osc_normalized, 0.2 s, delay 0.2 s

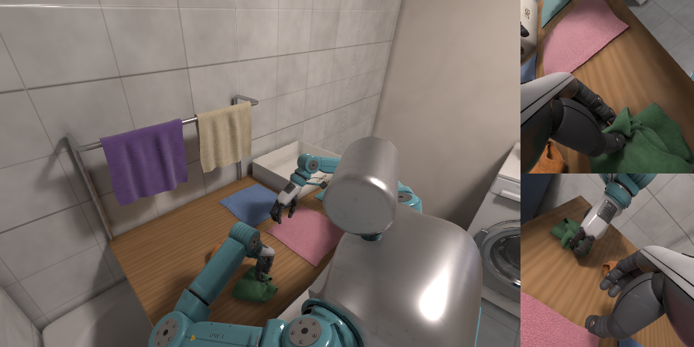R 458 -160 122, 2 9 -100, 21 97 9, 40, tips 15 19 124, 21 74 125, 4 74 125. L 404 31 31, -2 21 -98, -9 97 21, 12, tips 15 -30 125, 22 -56 127, 4 -59 126. Base. Camera 30 456 762, 57 -64 -51, -75 -66 -1

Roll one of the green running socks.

[0.000, 0.000, 0.000, 0.000, 0.000, 0.000, 0.17, 0.000, 0.000, 0.000, 0.000, 0.000, 0.000, 0.000, 0.000, 0.000, -0.001, 0.012, -0.005, 0.000, 0.000, 0.000, 1.00, 0.000, 0.021, 0.002, -0.003, -0.016, 0.005, -0.001, 0.017, 0.006, 0.000, 0.000, 0.000]
